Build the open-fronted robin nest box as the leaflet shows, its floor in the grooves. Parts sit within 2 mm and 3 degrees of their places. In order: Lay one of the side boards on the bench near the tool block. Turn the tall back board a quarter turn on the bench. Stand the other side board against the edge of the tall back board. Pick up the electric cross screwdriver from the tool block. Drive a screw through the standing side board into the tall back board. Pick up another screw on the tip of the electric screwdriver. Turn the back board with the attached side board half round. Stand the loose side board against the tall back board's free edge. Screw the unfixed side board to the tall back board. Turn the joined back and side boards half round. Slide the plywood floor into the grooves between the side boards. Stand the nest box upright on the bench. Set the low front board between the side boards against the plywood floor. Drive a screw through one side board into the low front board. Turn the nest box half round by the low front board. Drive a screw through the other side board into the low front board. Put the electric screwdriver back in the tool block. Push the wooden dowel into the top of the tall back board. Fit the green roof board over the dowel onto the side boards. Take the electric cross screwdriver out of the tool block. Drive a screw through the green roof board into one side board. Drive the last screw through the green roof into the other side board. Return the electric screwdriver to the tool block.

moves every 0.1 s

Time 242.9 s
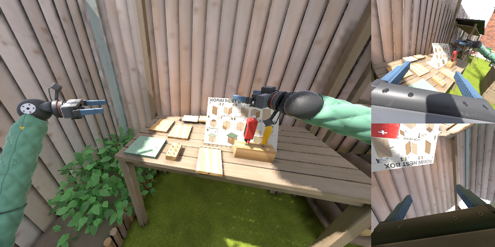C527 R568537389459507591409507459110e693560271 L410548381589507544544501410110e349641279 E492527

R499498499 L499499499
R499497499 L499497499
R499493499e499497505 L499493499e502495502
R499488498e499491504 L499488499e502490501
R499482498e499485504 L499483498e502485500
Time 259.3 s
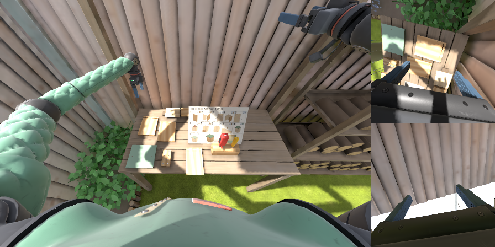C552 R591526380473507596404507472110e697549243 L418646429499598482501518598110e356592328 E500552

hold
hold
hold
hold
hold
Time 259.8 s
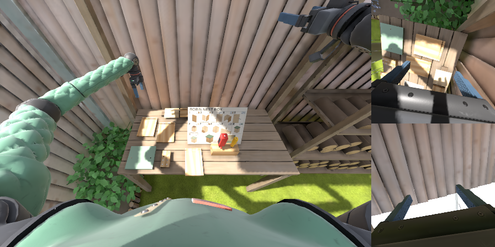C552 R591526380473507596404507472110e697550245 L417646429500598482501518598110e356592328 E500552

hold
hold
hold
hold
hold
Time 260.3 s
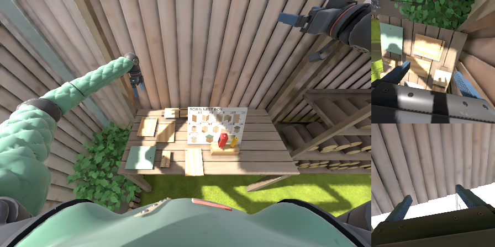C552 R591526381473507596404507472110e697550245 L417647429500598482501518598110e356592327 E500552

R489507500496501504460 L499502498500500500460
R479518504491501509460 L499506498499500500460
R470529509486501513460 L499511499498500500460
R465534511483502515460 L499513500498500500460
R461537509481502516469 L499514499498500500475
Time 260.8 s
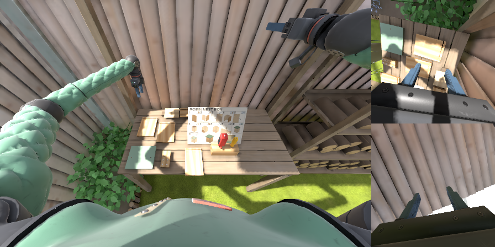C552 R582535384472518594404489474066e695555261 L417650430499598480501520598060e357594329 E500552

R460536507482503516500 L499513498498500500500
R460536504484504515500 L499512497498500500500
R458537503485504514500 L499511497498500500500
R460537502487505512500 L499512497
R460538501489506511500e475526549 L499513498498500500500
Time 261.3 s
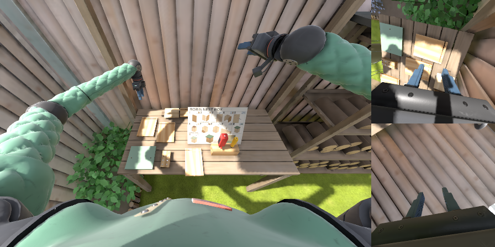C552 R559558387471539587411455490045e686566285 L418658428499597476501524597045e360596328 E500552

R459538500490506510500 L499513498
R459537499491507509500 L500513498498500499500
R459538498491507508500 L499513498498500499500
R461536498492507508500 L500513498498500500500
R461538498492507508500 L499512498498500500500
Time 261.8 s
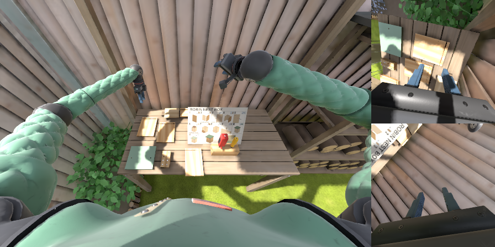C552 R539579387474549583420441509045e670581307 L418666428500596472501528596045e363600329 E500552

R461537498492507508500 L500512498498500500500
R461537497492507508500 L500511498498500500500
R461537497492507508500 L500512498
R460537498492508508500 L500513498498500500500
R461537498492507508500 L500513498498500500500
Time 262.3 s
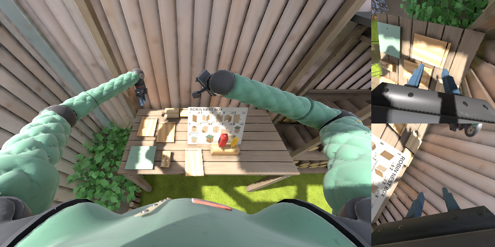C552 R520597386476556579430433527045e650600322 L418672427500595469501531595045e366603329 E500552

R461538498491507509500 L501512498498500500500
R462537498492507509500 L500512498498500500500
R461537497492507509500 L501512498e516503511
R461538497492507508500 L501512498498500500500e517503510
R461537498492507508500 L501511499498500500500
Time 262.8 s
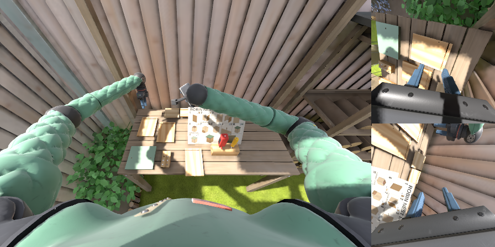C552 R500617386477565573446429546045e629619327 L418680427500594465501535594045e369604330 E500552

R461538498491507509500 L501512499498500500500
R462537498491507509500 L501512498498500501500
R461537497492508508500 L501512498
R461537497492508508500 L502512498498500500500
R461538497492507509500 L501513498
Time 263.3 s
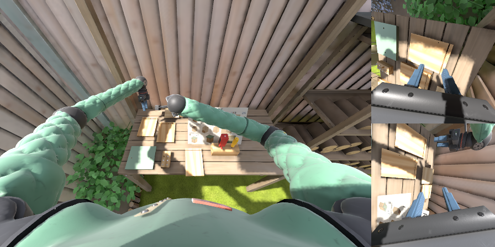C552 R477640385476573564466432565045e608636326 L418688427500592461501539592045e374607332 E500552

R462537498492507509500 L501513498498500500500
R462536498492507509500 L501512498
R461537498492507509500 L502511499499500500500
R462536498492507508500 L501509499499500500500
R462536498492507508500 L501506498
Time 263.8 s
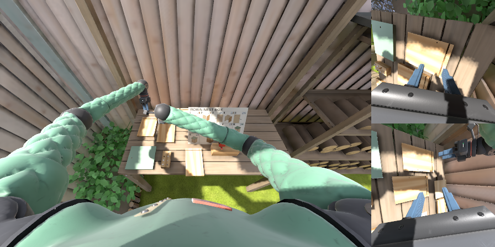C552 R456660385472578556485439578045e589649320 L419695427500591458501542591045e378610333 E500552

R461536497492507509500 L501505498
R461536497492507509500 L500504499
R460537497492507509500 L501504499
R461536498492507508500e461512489 L501504499
R462535498492507508500 L502504499
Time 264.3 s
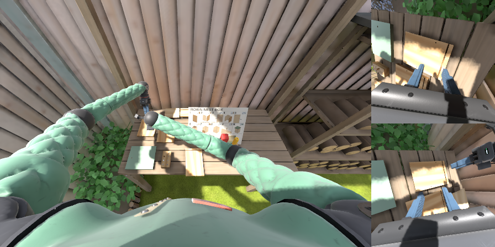C552 R435680384467581548504451587045e569659312 L419699427500591458501542591045e380612333 E500552

R461536498492507509500 L501504499
R465535498493507508500 L501504498
R477531498496504505500 L501504498
R489525499498502503500 L502503499
R498518499 L502503499
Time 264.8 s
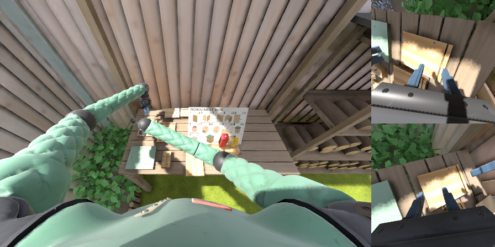C552 R420699384463583542518462591045e555664305 L419702427500591458501542591045e382613333 E500552

R501512499 L502502499
R502506499
hold
hold
hold
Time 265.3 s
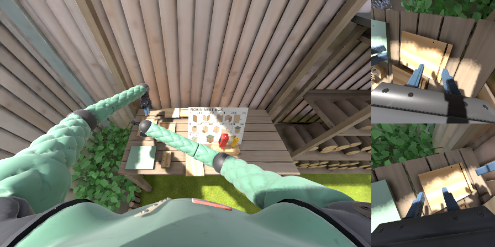C552 R420703384462582542518462591045e554665304 L419703427500591458501542591045e382613333 E500552

hold
hold
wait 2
R502497499 L502497499
R502496499 L503497499
hold
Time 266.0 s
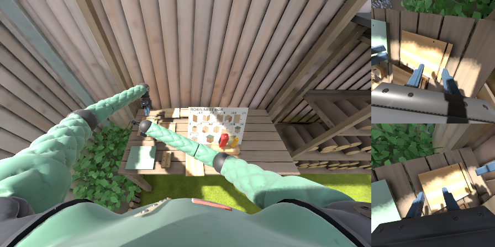C552 R420702384462582542518462591045e555665304 L420702427500591458501542591045e382613334 E500552

hold
hold
R501506499 L501506499
R501513500500501500500 L502513499499501500500
R501520500500502500500 L503520499
R501522500 L504521501500501500500
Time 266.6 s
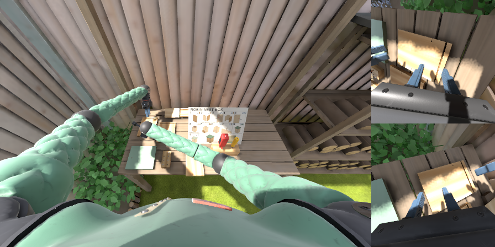C552 R420707384463582543519462590045e554665303 L420708427500590457502543590045e387615335 E500552

R502521499 L502521500501501501500
R502518500 L502517499
R501513499 L501513498
R501510500 L501509498500500500500e522502509
R501504504 L501505494e514501506
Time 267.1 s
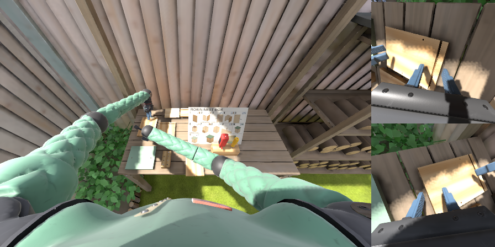C552 R420716384463582543519462590045e553667301 L420717427499591458502542591045e392619336 E500552

R501501508 L501500491
R501498509 L500498488
R501497507 L500497489
R502491508 L500492490
R502484508 L501487491
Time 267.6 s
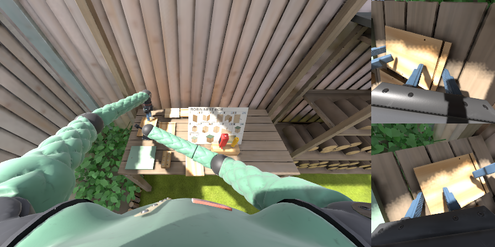C552 R420716386463583541519464591049e552665302 L420716425499592460502540592048e387618333 E500552

R502480508 L500484492
R502481507503502500506 L500485491497500500507
R502487507 L500490491
hold
hold
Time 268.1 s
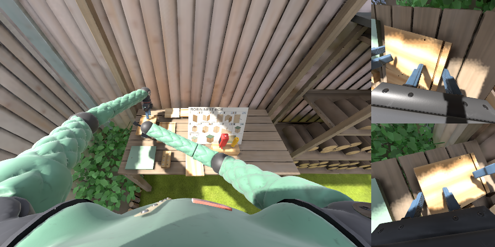C552 R420710386463584540519464591048e552665304 L420710425499592461503539592048e383616332 E500552

R503497508
hold
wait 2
R508495499503500501500 L504498482496498500500
R515493489503498501500 L509496473496497500500
R522491479504497500500e526504495 L514494463497496500500
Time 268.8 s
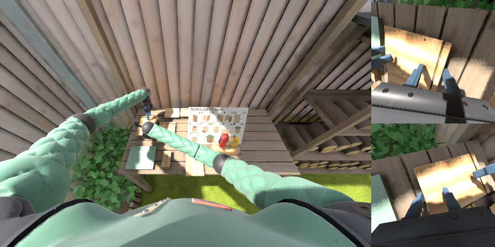C552 R423709382461584539517465592048e557666302 L422709421500592461500539592049e380617329 E500552

R525490474504497500500 L517493457496495500500
R526489471503496500500 L518492455496494500500
R526489471503496501500 L518493455496494500500e486507485
R526490472503496501500 L518493455496494499500e486505486
R526490472503496500500 L519493455496494499500
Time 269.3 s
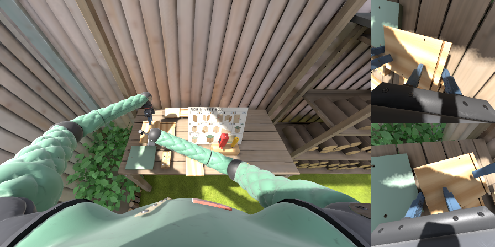C552 R434705367458583536509464593048e575669296 L430705405503592461492539592048e366619319 E500552

R525489472503496500500 L519492455496495499500
R525490471503496501500 L520492454495495500500
R525490471503495501500 L520492454495494500500
R526489471503495501500 L520492453496494499500
R525489471503496501500 L520493453496494499500
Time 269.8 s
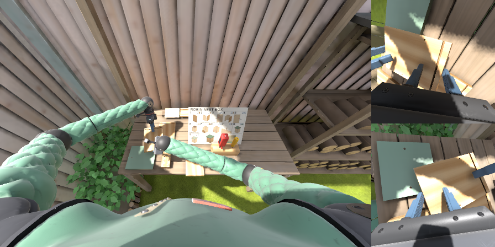C552 R448701347454583531498464593048e592670290 L439701384508592462481539590048e357620309 E500552

R525489471503496501500 L520493454496495499500
R524489472503496500500 L521492454496495499500
R524489472503496501500 L521492454496494499500
R524490472503496501500 L521492454496494499500e493504488
R525490472503495501500 L522492454496494499500
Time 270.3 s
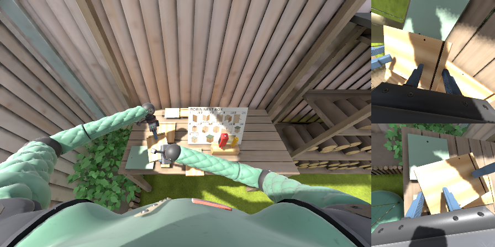C552 R460697330451583527489464593048e609668283 L447697367512592463473539588048e351622301 E500552

R526490473503495501500 L523492455496494499500
R528491473503494501500 L525493455496494499500
R531493476503494501500 L528494457496493498500
R533494478502493501500 L530496459496492498500
R536495481502492501500 L532497461497491498500
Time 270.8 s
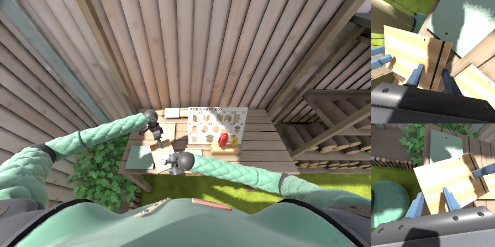C552 R477693313448583519476464590048e628662278 L459693348517592464461540583048e348624295 E500552

R539496485503491502500 L534499464497490499500
R541499490503490502500 L536500468497489498500
R543500492503490502500 L539502470496489498500
R545502496503489501500 L541503473496488498500
R545503500502489502500 L541505477497488498500
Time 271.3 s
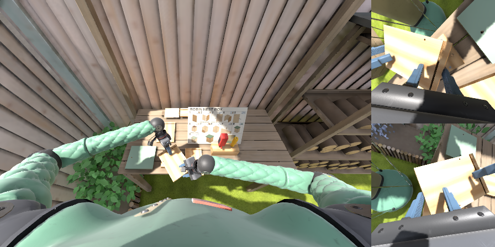C552 R499693305445583509458464584048e652644275 L475693336524592469445540573049e352632293 E500552

R545504504502489502500 L542506480497488498500
R544505506502489502500 L543507482497488498500
R543506508503489502500 L543507484497488497500
R542506509503489502500 L543507485498488497500e526522500
R541506509503488502500 L543507485498487497500e527522500
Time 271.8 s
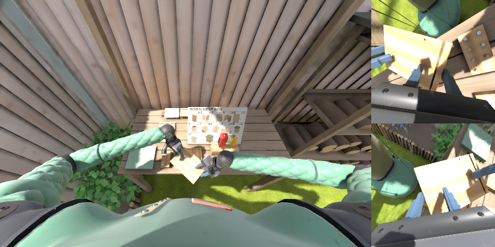C552 R524697306444583496441464572048e671620274 L494698331531592475430540559048e362643292 E500552

R541506510502488502500 L543507485498487497500
R541506510502489502500 L544507485497487497500
R540505509502489502500 L545507485497488497500
R540506508502488502500 L546507485498488497500
R539506509502488502500 L546507485499487497500
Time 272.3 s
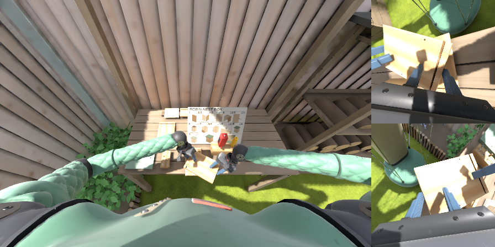C552 R548701309447583482425465556048e681603272 L513702326535592482418539541048e376654291 E500552

R537506508502489503500 L545507485498487496500
R537506508502488503500 L546506486498487496500
R536506507502488503500 L547506486499488496500
R535506507501489502500 L547506487499488497500
R536506507501488503500 L549507486499487496500
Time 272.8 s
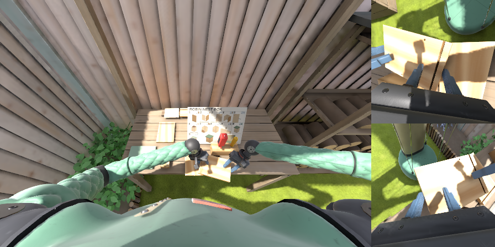C552 R571705313453583471415465538048e685594268 L533706322538592491411539521048e393666286 E500552

R534506507501488503500 L548506487499487496500
R533507507501488503500 L548505487500487496500e543520487
R531507506501489503500e501496502 L547506488500488496500e543517488
R523510504501492503500 L539508490500491496500
R512512502501495503500 L528511493500494496500
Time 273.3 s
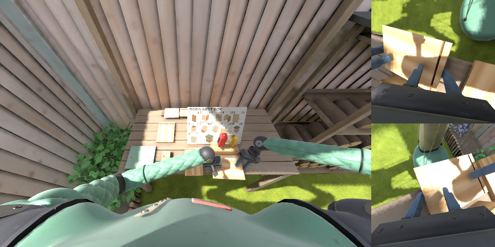C552 R590709317459583462409464520048e686590267 L552711317539592499408539503049e411675280 E500552

R500513500 L517512496
R494512499500499503500 L511512497500498496500
R491510498 L508509498
R491508498 L506506498
R494504497 L503502499
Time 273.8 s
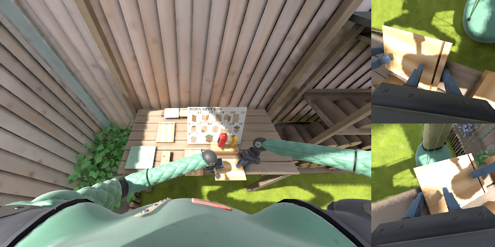C552 R594717318461583461408464516048e685593268 L556718316540592501408540499048e414676277 E500552

R498501497 L499499499
R502499498500501502500 L496498499
R505498498500501501510 L493499499
L493499499
R502499499
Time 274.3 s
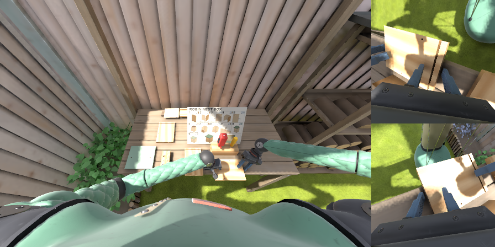C552 R596717317458582461409462517045e686592267 L553718316543590501410543499045e410676275 E500552

R500499499
L500499500
hold
R499498499500500500495
hold
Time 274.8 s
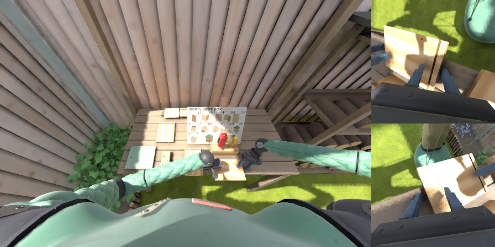C552 R596717317458582461409462517048e686592267 L553718316543590501410543499045e410676275 E500552

hold
hold
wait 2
R498499499 L497499499
R497499499
hold
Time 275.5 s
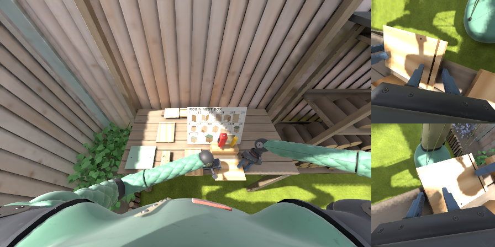C552 R596717317458582461409462517045e686593267 L553718316543590501410543499045e410676275 E500552

L499499500
hold
hold
R499491499 L499495499
R499480499 L499490499
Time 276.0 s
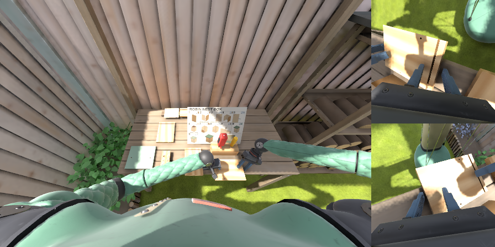C552 R596716317458582461409462517045e686592266 L553718316543590501410543499045e410676275 E500552

R497468498498501498500 L499485499
R493460495495502495525 L499482499e503497510
R486455491490504491500 L497481499
R481454487486506487500e498493513 L495481500500500501540
R477456486483508485500 L489483503
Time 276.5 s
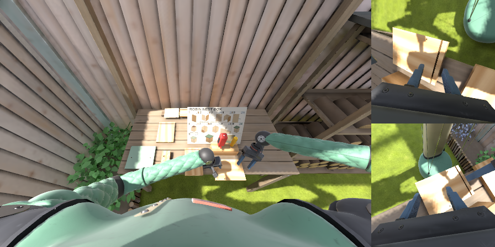C552 R592699315464582455407473525064e688586267 L552710316543591501409543499045e409675278 E500552

R475456487483510484500 L483485505500500502500
R473458491485512484500 L478488505500500503500
R470460495487515484500 L476491505500500504500
R469466501491517485500 L476492505500500503500
R469471506495519485500 L475493505500500503500
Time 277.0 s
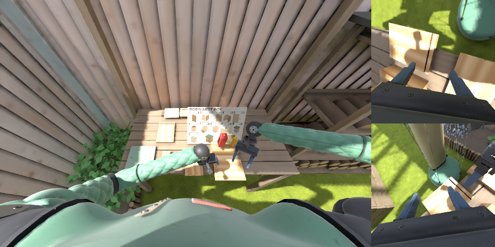C552 R577676311475577441415511551070e685586275 L541704319538593501407538499085e402672280 E500552

R469475511498520486500 L475493505500500503500
R469477513500521487500e492501521 L475493506500500503500e485492509
R470481515502521487500 L475493506500500503500e485491509
R469483517503521487500 L476492506500500504500
R469486517504522487500 L475493505499499504500
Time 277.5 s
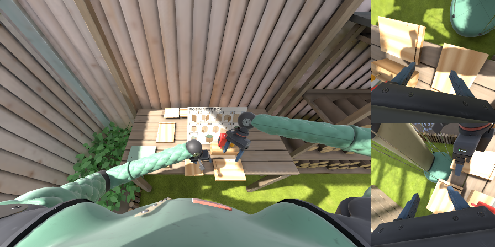C552 R563666317474583450441528576070e681587285 L530701322533594501406533499085e393668282 E500552

R470490516505521488500 L476493505499499503500
R469498516507521489500 L475493506500500503500
R468507515508521490500 L476493505501500503500
R468522512510519492500 L475493505500500503500
R471536508512516495500 L475493506500500503500
